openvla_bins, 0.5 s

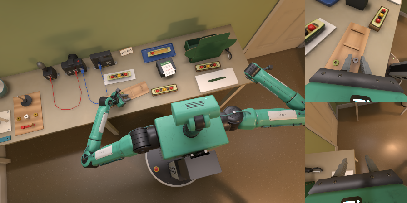R 696 -166 1380, 56 7 83, 33 90 -30, 57. L -181 -31 1523, 60 -16 78, 57 78 -27, 28. Base. Camera 1461, -2 -31 -95

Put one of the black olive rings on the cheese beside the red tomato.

128 128 128 128 128 128 133 128 128 128 128 128 128 47 128 128 128
